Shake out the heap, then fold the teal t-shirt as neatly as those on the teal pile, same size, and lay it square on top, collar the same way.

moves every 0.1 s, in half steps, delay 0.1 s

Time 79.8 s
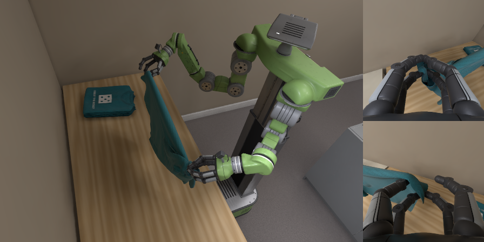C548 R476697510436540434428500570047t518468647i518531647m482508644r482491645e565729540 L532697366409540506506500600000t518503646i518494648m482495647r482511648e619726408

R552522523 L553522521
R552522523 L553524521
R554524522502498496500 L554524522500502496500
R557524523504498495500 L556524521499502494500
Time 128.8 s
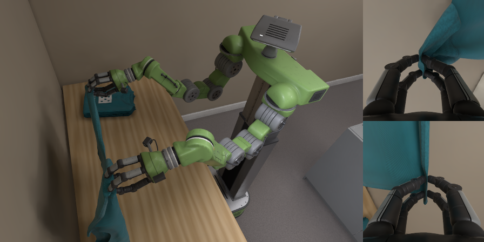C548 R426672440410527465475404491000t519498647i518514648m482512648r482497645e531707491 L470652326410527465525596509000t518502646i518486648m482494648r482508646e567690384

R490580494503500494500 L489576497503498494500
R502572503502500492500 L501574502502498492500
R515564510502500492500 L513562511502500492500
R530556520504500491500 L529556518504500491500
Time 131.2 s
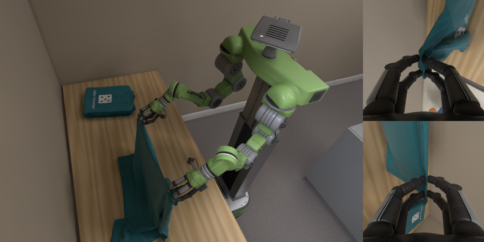C548 R474745468433570474435429475000t519498647i518514648m482512648r482497645e572741517 L517724355431567473562574525000t518502646i518486647m482494648r482508646e600734411

R545550532507500487500 L547550531507502487500
R545552532504500486500 L547552531507500487500
R545552530504500486500 L547554531505500488500
R545550530506500485500 L547552531505500488500
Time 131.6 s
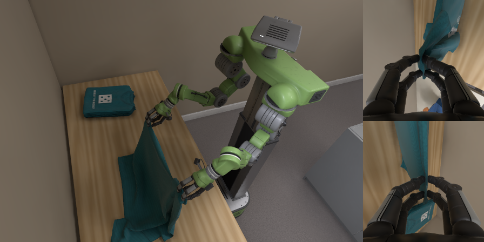C548 R484756474440577477428436473000t519497647i518514648m482512648r482497645e580743521 L527735361437574475569568527000t518502646i518486647m482494648r482508646e607738418

R543548531506500485500 L547552531507500487500
R542546529506500485500 L547552531507500484500
R542548529507500484500 L545552530506500483500t500474483
R541546527507500484500 L545552530507500480500
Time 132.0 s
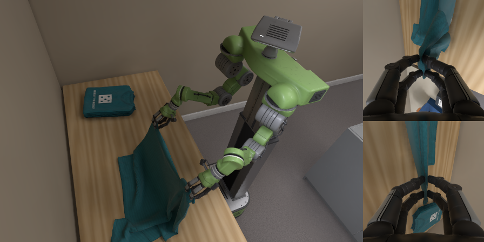C548 R493766480448583480422444470000t519497647i518514648m482512648r482497645e587744526 L537747367444580479575560529000t518502647i518486647m482494648r482508646e614741425

R541546527506500483500 L546554529507500480500
R541544527506500483500 L546552529508500482500
R539544528508500482500 L547554531510500481500r500466478
R500500500500500500500 L503504501502498499500
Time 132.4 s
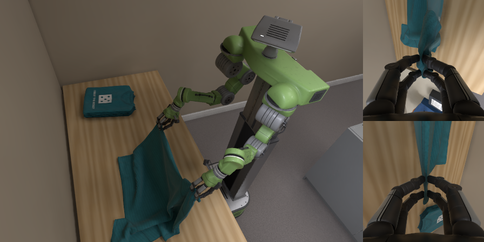C548 R499773483454587482419451469000t519497647i518514648m482512647r482497645e592743528 L543753371451585480579553530000t519502647i518486647m482493648r482506645e618742429

R500500500
L503502501
hold
hold
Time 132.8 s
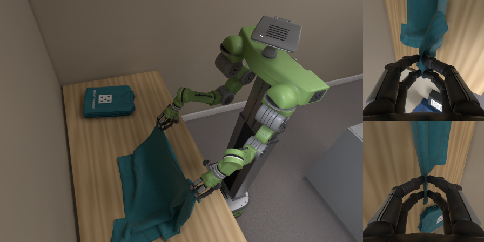C548 R498773483454587482419451469000t519497647i518514648m482512648r482497645e592744528 L543753371451585481579553531000t519502647i518486647m482493648r482506645e618742429

L503498501
R503500501 L501498502500500500500
hold
L501500502
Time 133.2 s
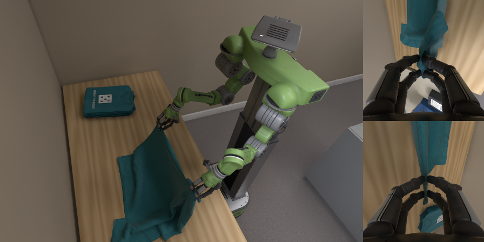C548 R498773483454587482419451469000t519497647i518514648m482512648r482497645e592743528 L543753371451585481579553531000t519502647i518486647m482493648r482506645e618742429

hold
hold
hold
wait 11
B497499500
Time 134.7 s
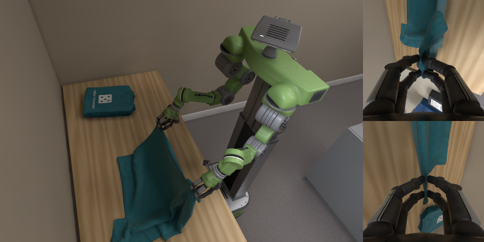C548 R498773483454587482419451469000t519497647i518514648m482512648r482497645e592744528 L543753371451585481579553531000t519502647i518486647m482493648r482506645e618742429

B487496500
B471491500
L508494507 B500500500
hold
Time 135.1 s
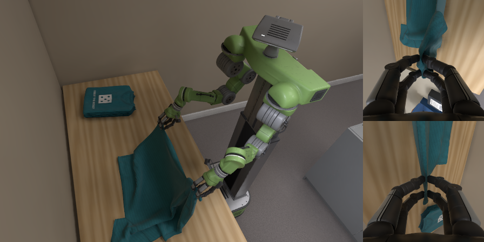C548 R501773485454587482419450469000t519497647i518514648m482512648r482497645e594744529 L545753372451585480579553530000t519502647i518486647m482493648r482506645e620742431

R493504495 L494508494
R493502495
hold
hold
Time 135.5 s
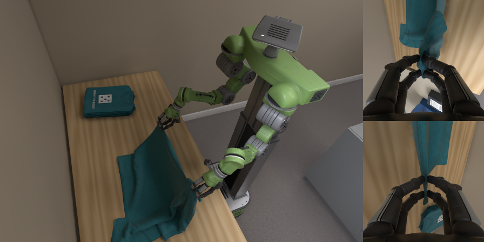C548 R500773484454587482419451469000t519497647i518514648m482512648r482497645e594744529 L544754372451585481579552531000t519502647i518486647m482493648r482506645e620742431

hold
hold
hold
hold
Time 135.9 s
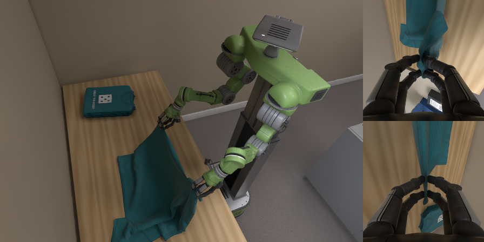C548 R500773485454587482419451469000t519497647i518514648m482512648r482497645e593744529 L544753372451585481579553531000t519502647i518486647m482493648r482506645e620742431

hold
hold
hold
hold
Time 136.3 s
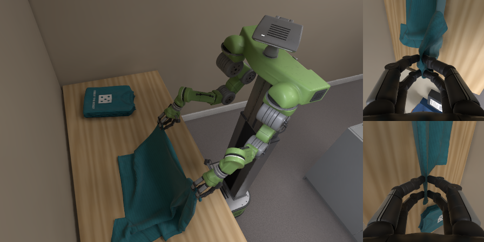C548 R500773484454587482419451469000t519497647i518514648m482512648r482497645e593744529 L544754372451585481579553531000t519502647i518486647m482493648r482506645e620742431

hold
hold
Le496506498
hold
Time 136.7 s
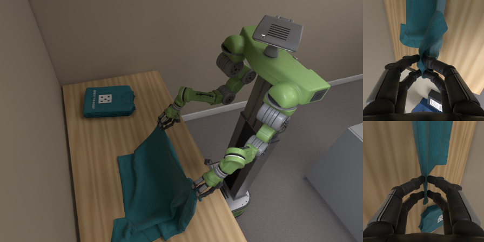C548 R500773485454587482419451469000t519497647i518514648m482512648r482497645e593744529 L544753372451585481579553531000t519502647i518486647m482493648r482506645e620742431

hold
hold
hold
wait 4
R501502502501500497500 L501502502501500497500
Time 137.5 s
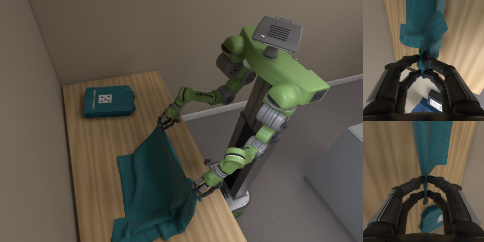C548 R500773485454587482419451469000t519497647i518514648m482512648r482497645e593744529 L544753372451585481579553531000t519502647i518486647m482493648r482506645e619743430

R501506502502500495500 L501506502502500495500
R499510503504500491500 L499512503504500491500
R499514503506500490500 L499516503505500488500
R498518504505500488500 L498518504506500485500
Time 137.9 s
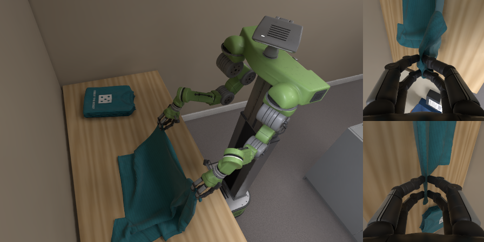C548 R500775485458589484416455468000t519497647i518514647m482512648r482497645e592744528 L544756372455588482582548532000t519502647i518486647m482493648r482506645e618742429

R499520503506500485500 L499518503507500484500
R498518504506500485500 L499520503507500484500
R498518505506500485500 L500520504506500485500e482496485
R498520505506500485500 L498520505506500485500e479502484
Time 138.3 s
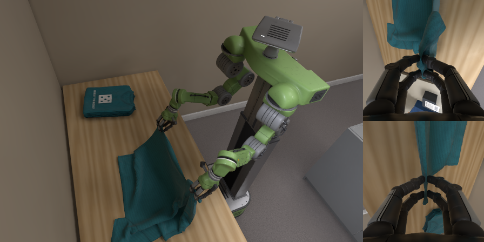C548 R499779485468594487413465466000t519497647i518514647m482512648r482497645e587743526 L544760373465593487587537534000t519502647i518486647m482493648r482506645e615740427

R500520504507500484500 L498520505507500484500
R499520503506500485500 L499520503507500484500
R499520503507500487500 L499520503507500484500
R499518503507500487500 L499520503506500483500
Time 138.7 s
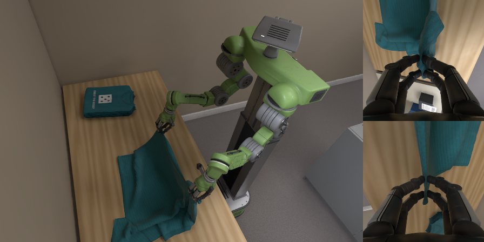C548 R499784486478597491409476465000t519497647i518514647m482512648r482497645e582741523 L543765373476597491590526535000t519502647i518486647m482493648r482506645e611739424

R500518504506500485500 L500520504505500484500
R500518504506500485500 L499518503506500485500
R499516503505500488500 L499516503507500487500
R499512503504500491500 L499512503504500491500
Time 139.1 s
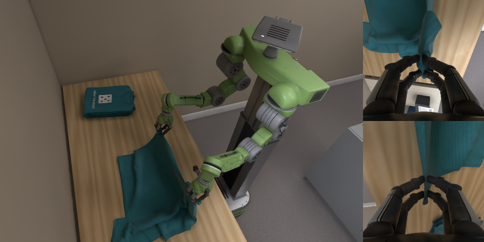C548 R499788487488599495408487464000t519497647i518513647m482512648r482497645e577740521 L543769374487599495592514536000t519502647i518486647m482493648r482506645e608736422

R499508503503500494500 L500508504503500494500
R502504503 L502504503
L504500502499500498500
L503498501
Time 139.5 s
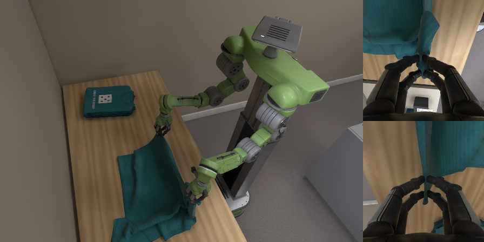C548 R499790487492600497407491464000t519497647i518513647m482512647r482497645e574740520 L543771374492600497593509536000t519502647i518486647m482493648r482506645e606735420

hold
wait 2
R500500500 L500500500
hold
hold
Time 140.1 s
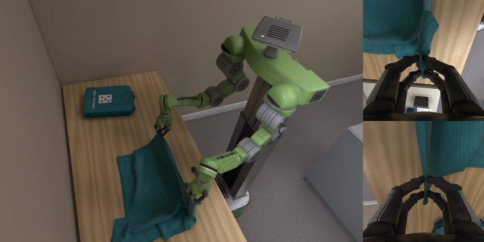C548 R499790487492600497407491464000t519497647i518513647m482512647r482497645e574740520 L543771374492600497593509536000t519502647i518486647m482493648r482506645e606735420

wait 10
B498498500
B491491500
B480481500
B469471500
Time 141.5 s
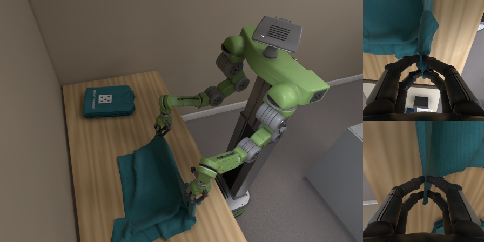C548 R499790488492600497407491464000t519497647i518513647m482512647r482497645e575740521 L543772375492600497593509536000t519502647i518486647m482493648r482506645e606735422

R508496514497500499500 B461464500
B456460500
R503500505 B455458500
B458461500
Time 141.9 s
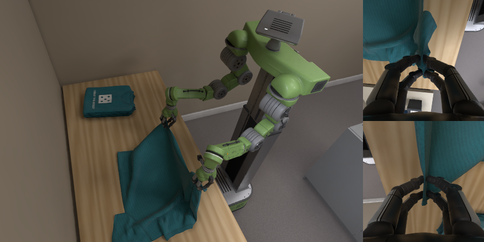C548 R509790507492600496407491464000t519497647i518513647m482512647r482497645e584740540 L553771394492600496593509536000t519502646i518486647m482493648r482506645e616735441

B465467500
B474476500
B485486500
hold
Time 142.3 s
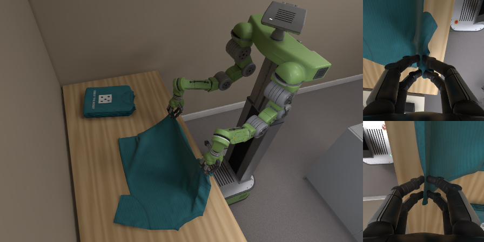C548 R518790526492600496407491464000t519497647i518513647m482512647r482497645e592740558 L562770414492600496593509536000t519502646i518486647m482493648r482506645e624735459

hold
hold
hold
hold
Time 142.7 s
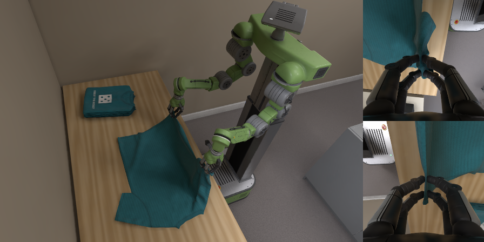C548 R518790526492600497407491464000t519497647i518513647m482512647r482497645e593740560 L562771413492600497593509536000t519502646i518486647m482493648r482506645e624735460

hold
hold
hold
hold
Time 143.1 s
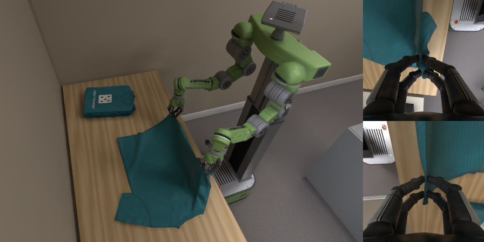C548 R518790527492600496407491464000t519497647i518513647m482512647r482497645e593740560 L562771414492600496593509536000t519502646i518486647m482493648r482506645e625735460

hold
hold
hold
hold
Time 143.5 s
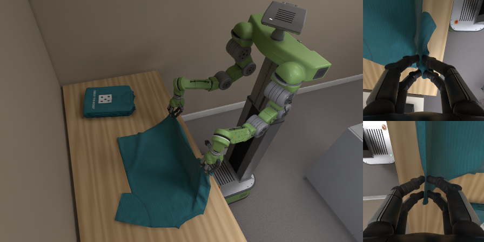C548 R518790526492600497407491464000t519497647i518513647m482512647r482497645e593740560 L562771414492600497593509536000t519502646i518486647m482493648r482506645e625735460

hold
hold
hold
hold
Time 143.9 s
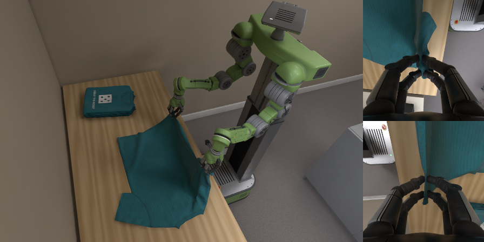C548 R518790527492600496407491464000t519497647i518513647m482512647r482497645e593740560 L562771414492600496593509536000t519502646i518486647m482493648r482506645e625735460

hold
R505502504 L509504504501500497500
R508508507 L516510507
R512514509501500497500 L522518511503500494500
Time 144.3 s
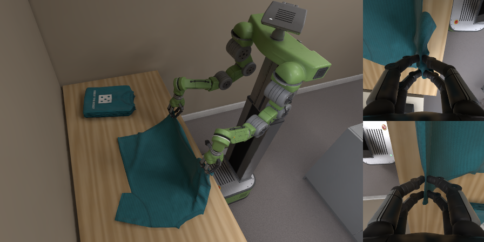C548 R518790527492600496407491464000t519497647i518513647m482512647r482497645e593740560 L562771414493600497593508536000t519502646i518486647m482493648r482506645e625735460

R516518512502500496500 L527524512504500491500
R517522513502500496500 L533530514504500491500
R516524512502500496500 L536534514506500490500
R516524512502500495500 L536536514505500488500
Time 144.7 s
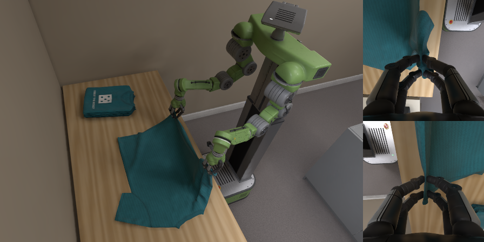C548 R521794529494600498407494464000t519497647i518513647m482512647r482497645e595741561 L568776416498600499593502536000t519502646i518486647m482494648r482506645e627736462

R517524513502500495500 L534536515505500488500
R517524513502500496500 L534538515505500488500
R519524512502500496500 L534538515505500488500
R518524511502500496500 L533538514505500488500
